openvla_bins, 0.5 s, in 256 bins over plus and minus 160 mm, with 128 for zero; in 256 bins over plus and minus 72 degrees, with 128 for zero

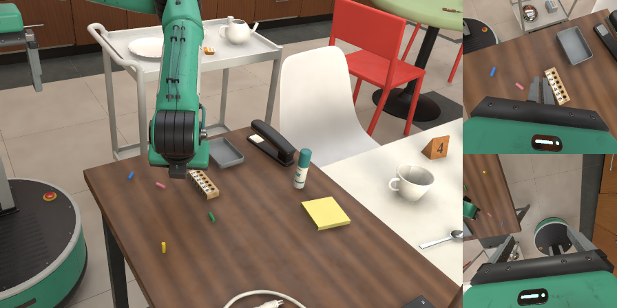R -362 -99 646, -9 81 58, -85 25 -47, 110. L -105 30 897, -6 31 95, 100 8 4, 5. Camera 1386, 8 -81 -58

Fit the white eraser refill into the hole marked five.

128 128 128 128 128 128 255 167 126 118 123 177 164 0
